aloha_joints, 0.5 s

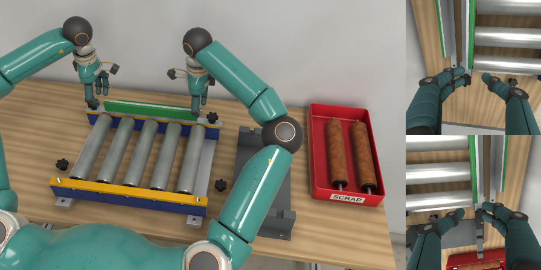R joints 145 59 -78 80 109 -104 56, 560 -133 171, 9 1 -100, 100 -1 9, 31, tips 0 -25 146, 12 23 146, -12 23 147. L joints 145 64 -80 82 -70 105 -128, 559 167 169, 8 0 -100, -100 0 -8, 30, tips 0 24 145, 12 -23 147, -12 -23 147. Torso joints 308. Base. Camera -211 -262 920, 66 10 -74, 15 -99 1
[2.528, 1.109, -1.393, 1.427, -1.219, 1.829, -2.228, 0.24, 0.000, 0.024, 0.145, 0.012, -0.023, 0.147, -0.012, -0.023, 0.147, 2.523, 1.036, -1.360, 1.405, 1.907, -1.820, 0.980, 0.24, 0.000, -0.025, 0.146, 0.012, 0.023, 0.146, -0.012, 0.023, 0.147, 0.308, 0.000, 0.000, 0.000]

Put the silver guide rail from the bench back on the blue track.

[2.441, 0.835, -1.443, 0.925, -1.350, 1.756, -2.505, 0.24, 0.000, 0.024, 0.145, 0.012, -0.023, 0.146, -0.012, -0.024, 0.147, 2.440, 0.764, -1.410, 0.885, 1.773, -1.752, 0.675, 0.24, 0.000, -0.024, 0.145, 0.012, 0.023, 0.146, -0.012, 0.023, 0.147, 0.309, 0.000, 0.000, 0.000]
